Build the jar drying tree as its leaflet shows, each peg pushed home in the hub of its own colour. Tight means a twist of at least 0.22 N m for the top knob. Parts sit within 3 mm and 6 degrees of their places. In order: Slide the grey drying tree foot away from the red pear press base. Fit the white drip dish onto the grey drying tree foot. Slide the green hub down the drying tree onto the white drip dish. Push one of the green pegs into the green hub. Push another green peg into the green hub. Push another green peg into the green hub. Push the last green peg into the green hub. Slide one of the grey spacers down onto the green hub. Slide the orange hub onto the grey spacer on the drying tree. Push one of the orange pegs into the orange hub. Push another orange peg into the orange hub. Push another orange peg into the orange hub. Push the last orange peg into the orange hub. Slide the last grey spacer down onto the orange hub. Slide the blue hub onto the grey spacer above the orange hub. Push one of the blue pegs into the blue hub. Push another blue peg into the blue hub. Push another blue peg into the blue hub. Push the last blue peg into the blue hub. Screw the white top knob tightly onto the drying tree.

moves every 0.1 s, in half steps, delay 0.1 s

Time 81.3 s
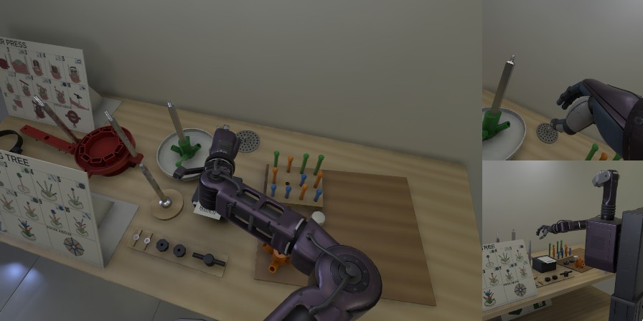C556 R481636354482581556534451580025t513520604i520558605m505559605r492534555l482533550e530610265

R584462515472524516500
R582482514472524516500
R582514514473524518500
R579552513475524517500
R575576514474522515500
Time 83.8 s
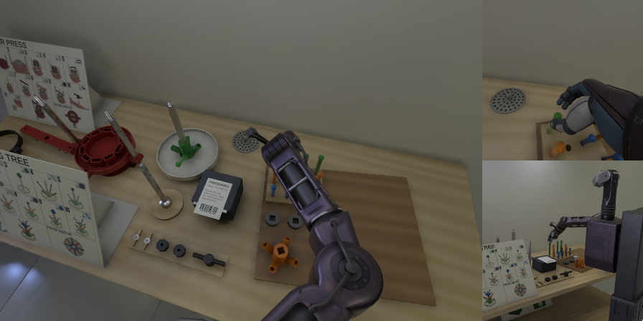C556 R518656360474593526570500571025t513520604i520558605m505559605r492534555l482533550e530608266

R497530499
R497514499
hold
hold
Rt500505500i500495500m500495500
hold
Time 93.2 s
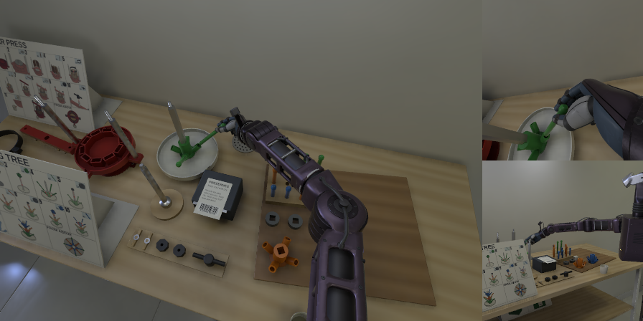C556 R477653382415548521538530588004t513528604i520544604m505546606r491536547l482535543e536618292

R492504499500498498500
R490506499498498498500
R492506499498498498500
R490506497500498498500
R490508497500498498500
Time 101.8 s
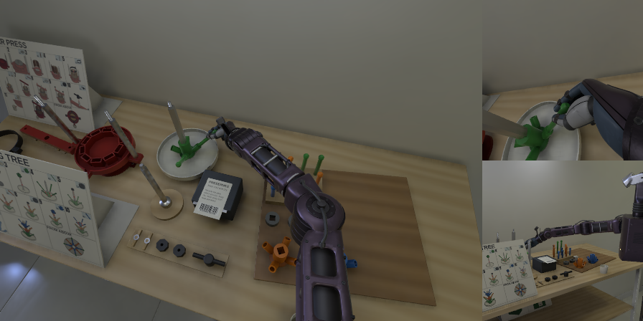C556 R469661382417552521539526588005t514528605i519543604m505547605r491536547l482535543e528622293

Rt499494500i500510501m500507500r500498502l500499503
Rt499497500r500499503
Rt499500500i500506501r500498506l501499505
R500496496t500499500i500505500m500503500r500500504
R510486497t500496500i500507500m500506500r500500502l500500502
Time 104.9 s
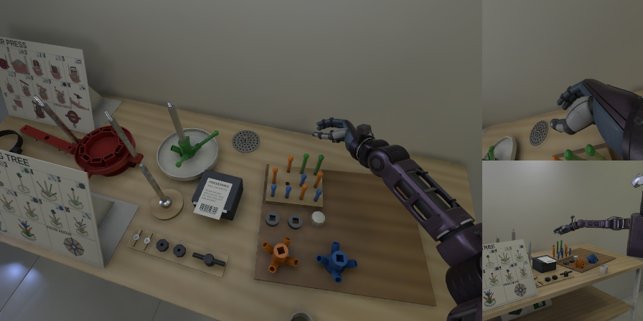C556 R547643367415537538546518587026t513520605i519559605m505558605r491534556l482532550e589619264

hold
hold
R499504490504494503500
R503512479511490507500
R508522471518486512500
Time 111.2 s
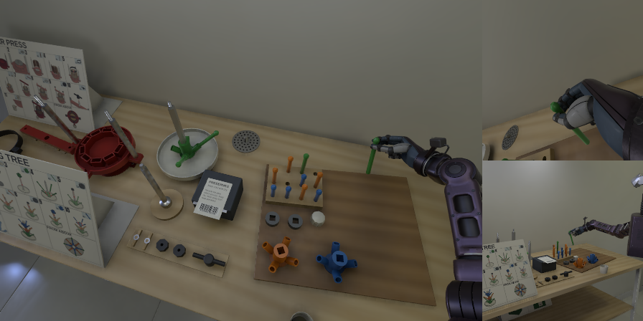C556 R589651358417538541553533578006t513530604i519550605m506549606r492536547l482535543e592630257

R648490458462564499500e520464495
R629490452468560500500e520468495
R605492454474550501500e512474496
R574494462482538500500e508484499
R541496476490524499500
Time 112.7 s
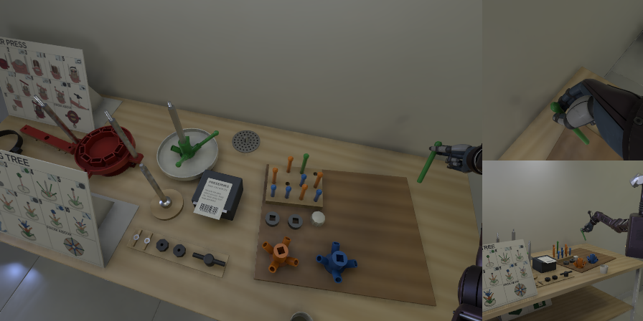C556 R617649354447557563582553522006t513530604i519550605m506549606r492536547l482535543e590621260

B528550548
B529551549
B527548546
B524542540
B518531530
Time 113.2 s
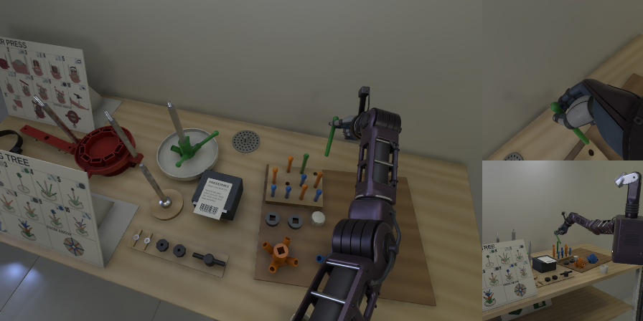C556 R555649379437558552577553535006t513530604i519550605m506549606r492536547l482535543e546621281

B511518518
B506508509
B509506510
B520513519
B533523531
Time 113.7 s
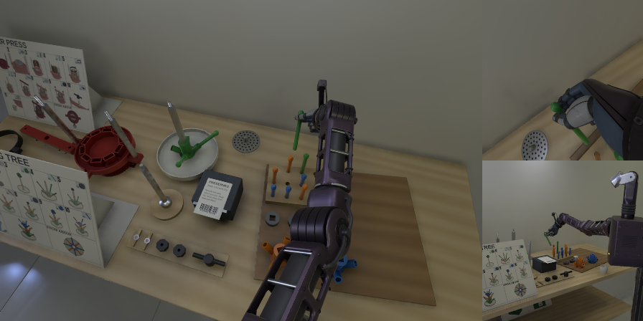C556 R535649385433557548575553540006t513530604i519550605m506549606r492536547l482535543e528621289

B542530540
B547534545
B548535546
B546533544
B540529539
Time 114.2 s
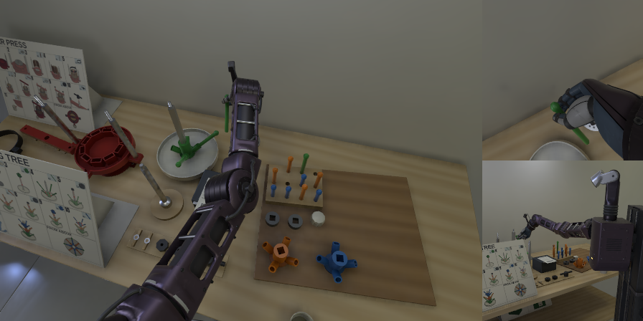C556 R476649407427558537568553551006t513530604i519550605m506549606r492536547l482535543e489621308

Ri500495499m499492496r500501500 B532523531
B520515520
hold
hold
hold
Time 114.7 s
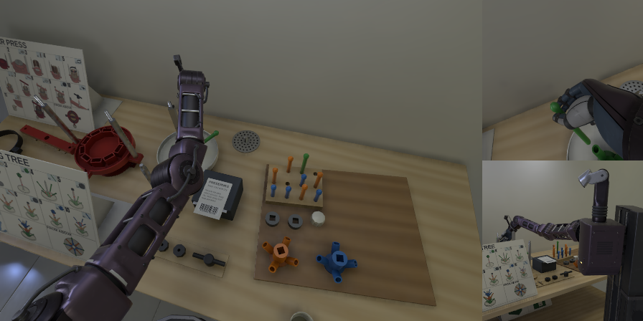C556 R446649414425558532564553556006t513530604i520549605m505549605r492536547l482535543e462621318

hold
hold
R494498498
hold
hold
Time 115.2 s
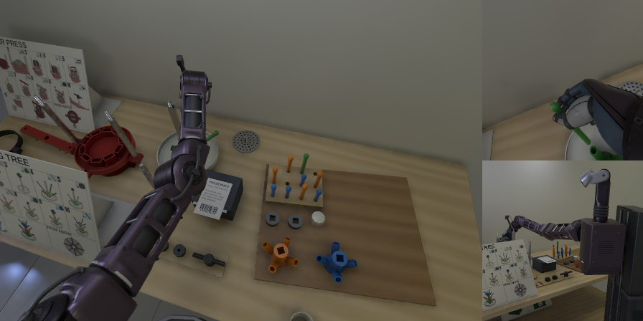C556 R447649414424557532564553556006t513530604i520549605m505549605r492536547l482535543e462621318

hold
hold
R494508487
R491520479503500499500
R492524477
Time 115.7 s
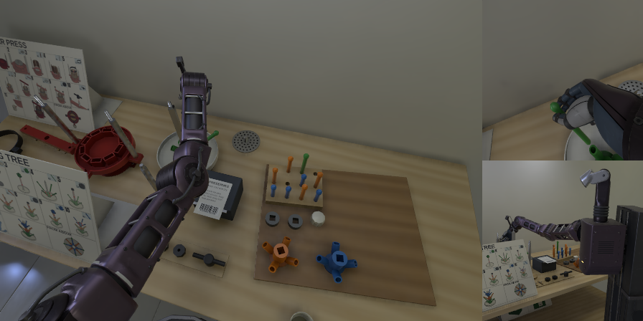C556 R446651413425558532564552556006t513530604i520549605m505549605r492536547l482535543e463622318

R493518480504498501500
R494508487
R497502492
hold
hold
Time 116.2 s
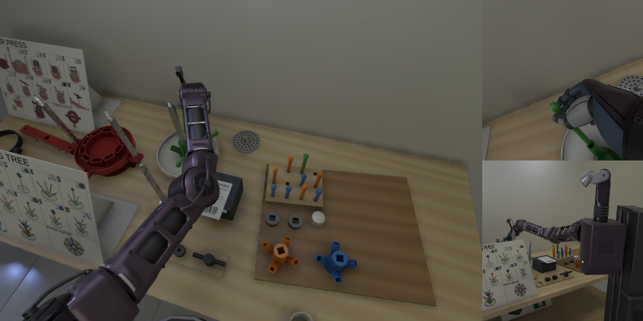C556 R445654410424557532563552558006t513530604i520549605m505549605r492536547l482535543e468627314

hold
R500500496
R499504493
R497506490
R498506488
R498508488t501512497i499494498
R498508488
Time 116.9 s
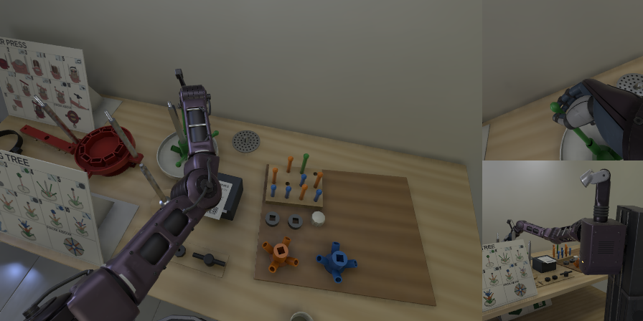C556 R445655409424557532563552558006t513530604i520549605m505549605r492536547l482535543e469628313

R500506489
R500506489
R500506489
R498508488
R498508488
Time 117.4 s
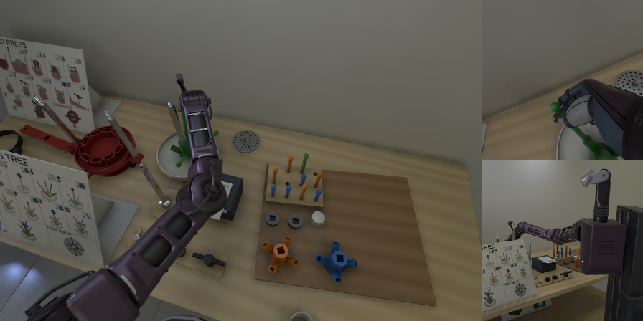C556 R445658406424557532563552558006t513530605i520549605m505549605r492536547l482535543e472629311

R498506488
R500506489
R500506489
R500506489
R500508489
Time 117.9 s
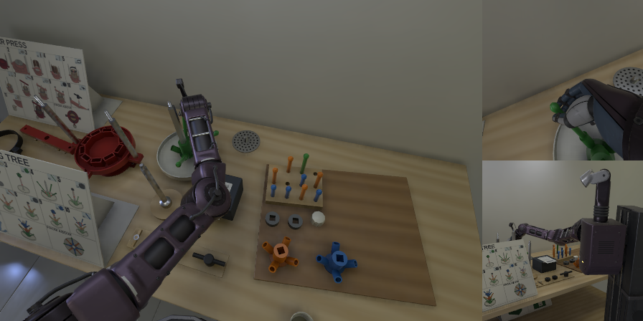C556 R445660404424557532563552558006t513530605i520549605m505549605r492536547l482535543e474631309

R498506488
R499498497t501513496m499494498
R499494502t500508497m500494498
Ri499497499
Rt500505498i499496498
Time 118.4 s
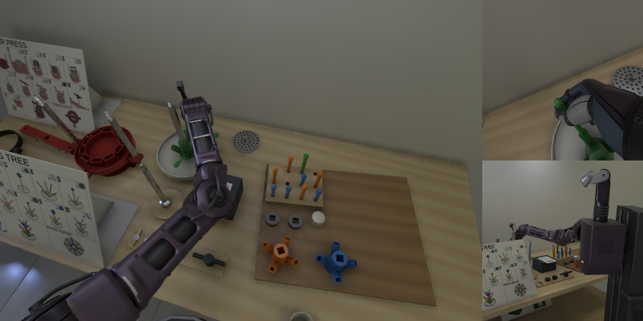C556 R445661404424557532563552558000t513537603i520546604m505545604r492536547l482535543e475631308

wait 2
Ri499497499
Rt500502499i500499500m500498499
Rt500499500i500501500m500501500
Rt500498500i500502500m500503500
Rt500496500i500504500m500505500
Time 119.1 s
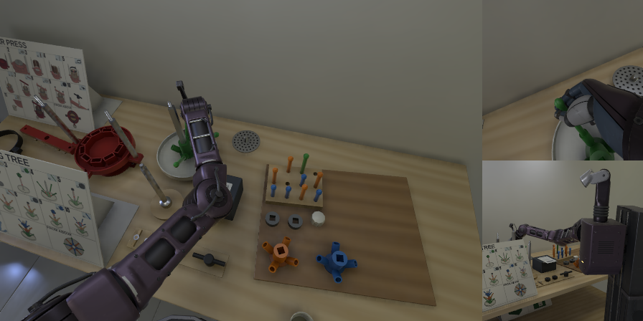C556 R445661404424557532563552558000t513536603i519546604m506545604r492536547l482535543e475631308

Rt500491500i500508500m500508500r500499502l500500501
R499498497t500491501i501510501m500509500l500499502
Rt500492501i501507501m499507501r500498505l501498505
Rt500495501i500501501m499503501r500499504
R499488508t500492501i500503501m500505501l500500503
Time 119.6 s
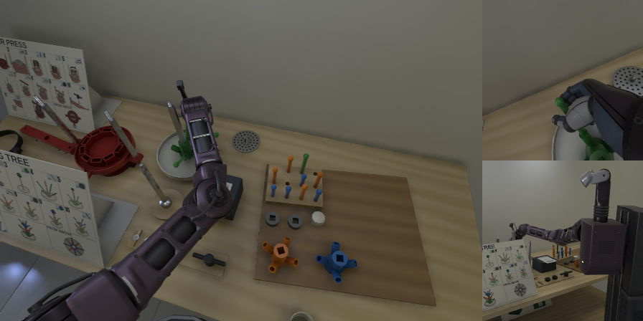C556 R445660404424557532563552558018t513526604i520557605m505556605r492535551l482533546e475631308

R497472523m500504500r500500503l500500501
R495444533i500504500r500500502l500500501
R495418533i500502500l500500501
R497400523r500500501l500500501
R499392508l500500502
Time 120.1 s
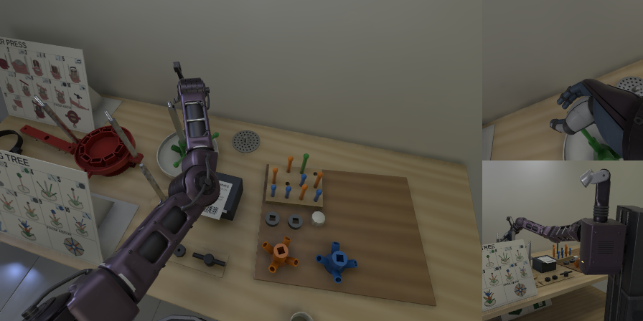C556 R445648410424557532563552558028t513519605i520560605m505560605r492534554l482533548e468626314

R498390495500500496500t500491500i500508500m500509500
R493388486500498494500r500499501e503444508
R483394472503498488500i500507500m500507500e521444502
R472400456505496483500e533448492
R470416451504496480500e535448488
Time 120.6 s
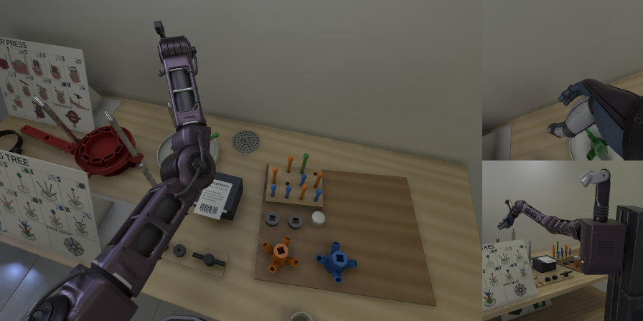C556 R443621408428561532566547559044t513511605i520568605m505569605r492534556l482533550e468612318

R473438459503496482500
R477452465502496486500
R478458469503496488500
R483460472503496488500e515452489
R483462472501496487500e512442487
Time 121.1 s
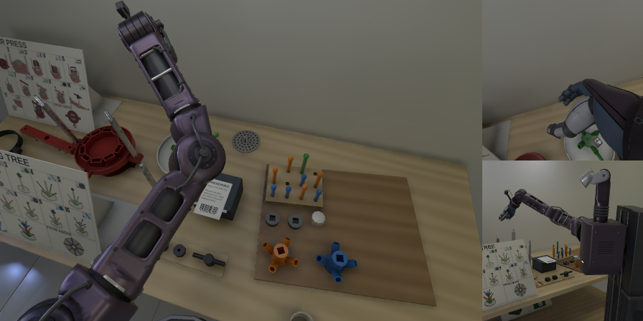C556 R437606398436570532570535562045t513510605i520568606m505569605r492534556l482533550e474600315

R490474481e509456489
hold
R499498497
hold
hold
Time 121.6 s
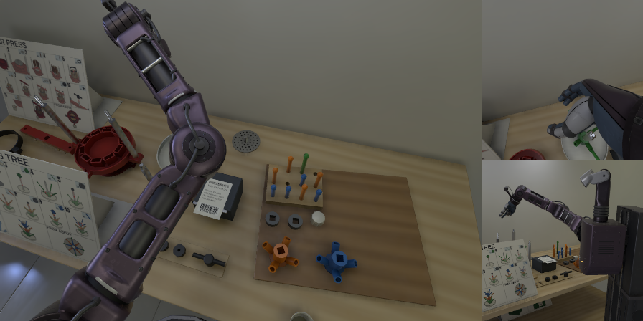C556 R436602396439573531571532563045t513510605i520568606m505569605r492534556l482533550e476592313

R499496497
R499490497e500492500
R499478497e502478501
R499464497e503466499
R499454497e501454498
R499446497e496454500
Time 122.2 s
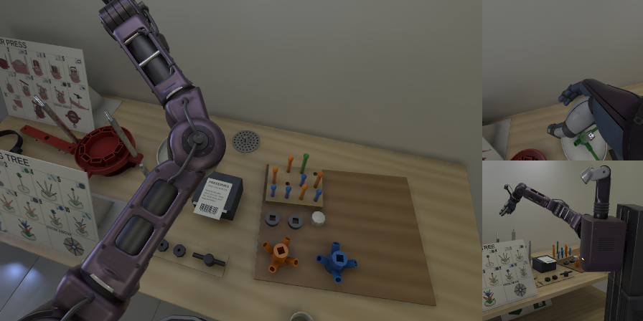C556 R436598396439573531571532563045t513510605i520568606m505569605r492534556l482533550e476588313

R499448497e495460502
R499460497e499466502
R499458497e502460501
R499452497e500452500
R499452497e500454500
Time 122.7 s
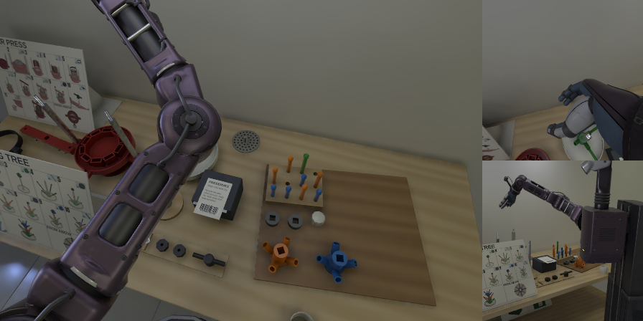C556 R436586396439573531571532563045t513510605i520568606m505569605r492534556l482533550e476577313

R497456497e500456500
R499456497e500458500
R499458497e500460500
R499458497e500460500
R499458497e502460501
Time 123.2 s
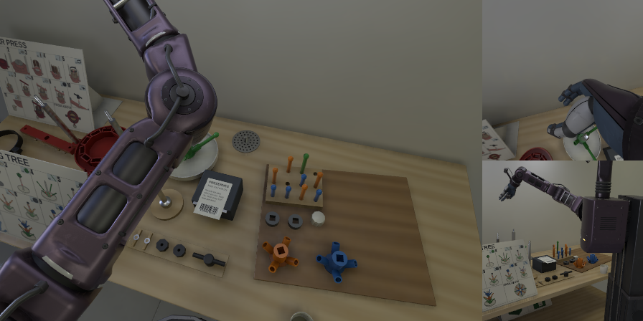C556 R435575396439573531571532563045t513510605i520568606m505569605r492534556l482533550e476565313

R499454497e500456500
R499456497e501456498
R499460497e500460500
R499462497e502464501
R499466497e504462500
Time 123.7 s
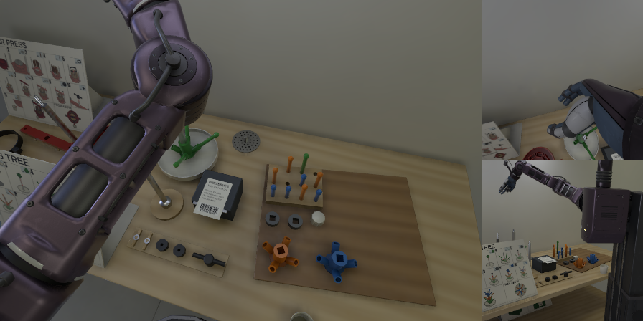C556 R435564396439573531571532563045t513510605i520568606m505569605r492534556l482533550e476555313

R499476497e505468498
R499488497
hold
hold
B501501498
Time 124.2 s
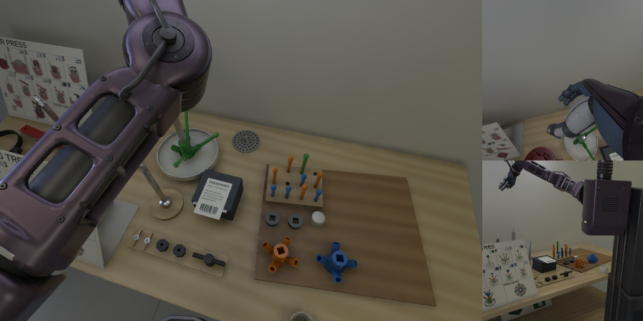C556 R436560396439573531571532563045t513510605i520568606m505569605r492534556l482533550e476549313

R497496497 B505506491
B511514480
B517522468
R489496496501500498500 B523529457
B529535448
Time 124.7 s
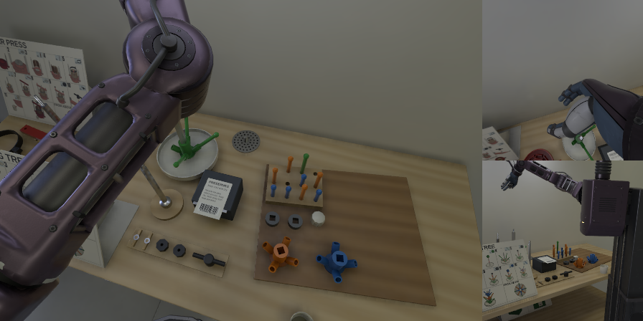C556 R440559394441573535574532559045t513510605i520568606m505569605r492534556l482533550e475549309

B534540440
B538544433
R500502502 B541548426
B543550423
B545552421
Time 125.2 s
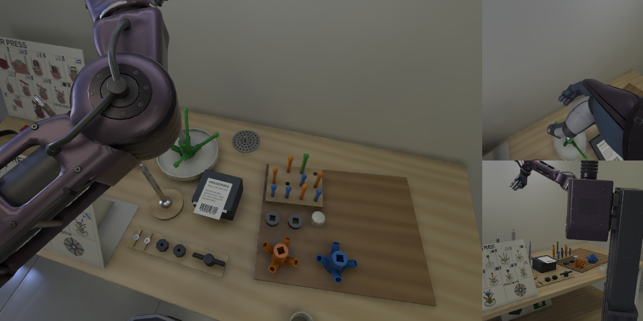C556 R453559385451573547586532540045t513510605i520568606m505569605r492534556l482533550e468549294

B545552420
B545552420
B544550423
B540546430
B536543435
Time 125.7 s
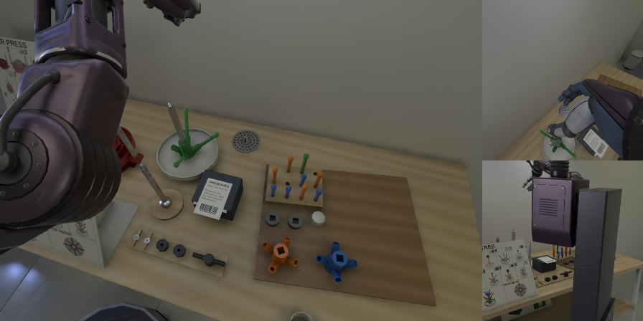C556 R466559369467573559594532514045t513510605i520568606m505569605r492534556l482533550e455549277

B531538443
B527533451
B522526460
B516519471
B509511483
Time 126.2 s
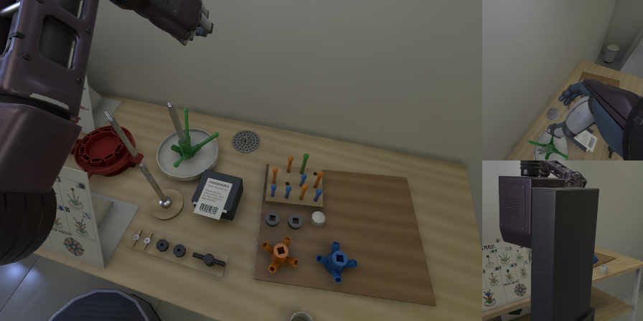C556 R473559356479573565595532494045t513510605i520568606m505569605r492534556l482533550e443549269

hold
hold
hold
hold
hold
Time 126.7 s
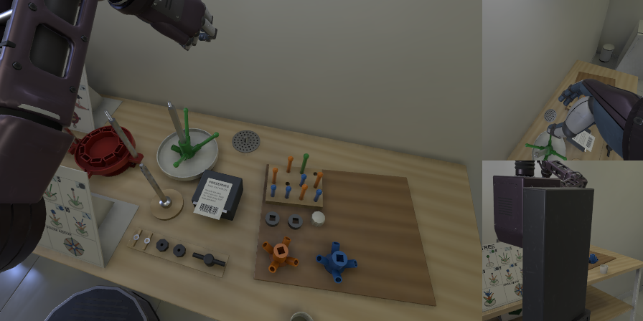C556 R474560354481573566594532492045t513510605i520568606m505569605r492534556l482533550e441549268

hold
hold
hold
hold
hold
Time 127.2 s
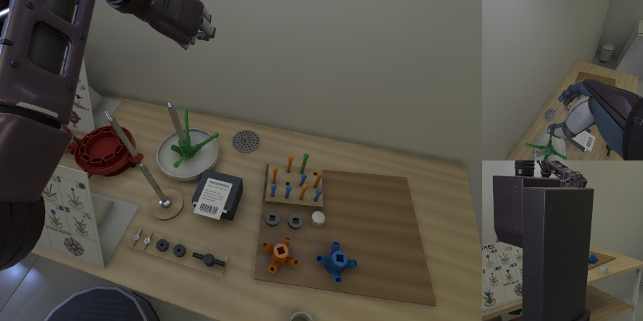C556 R474559354481573566594532492045t513510605i520568606m505569605r492534556l482533550e441549268

R488524503498500496500
R480552509497498495500
R472580515494498492500
R468598517493496490500
R463606519493496490500
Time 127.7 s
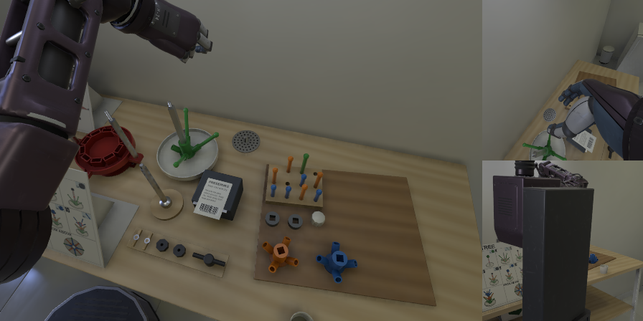C556 R471569356483575564596528492045t513510605i520568606m505569605r492534556l482533550e442552266

R463608519493496490500
R463608519491496491500
R461610520491496489500
R463606519492496488500e490512531
R463610519492498488500
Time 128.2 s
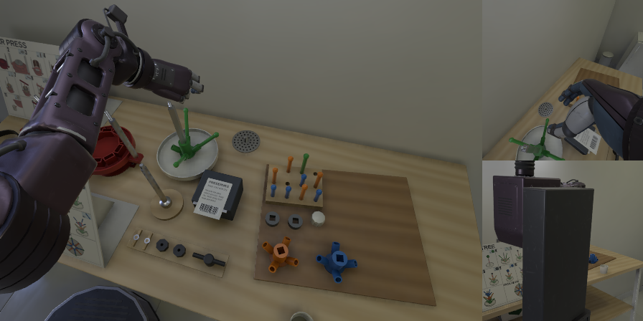C556 R462597361488581558598519493045t513510605i520568606m505569605r492534556l482533550e442557269

R463606519493498490500
R463608519493496490500
R463608519492496488500
R463608519492496488500
R463606519493498490500e468540559
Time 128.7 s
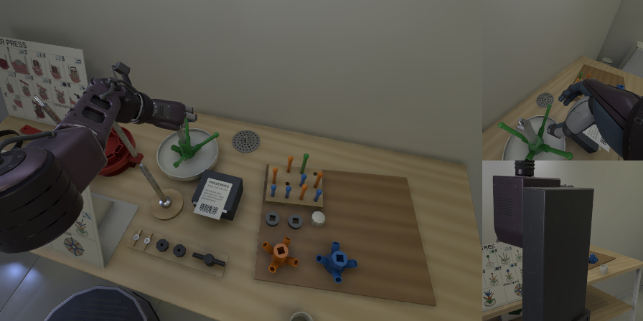C556 R453626366495585552600508496045t513510605i520568606m505569605r492533556l482533550e438564281

R464600519493498490500e463542559
R471582513494498492500e466538546
R480556509495498494500e474530534
R488528503
hold
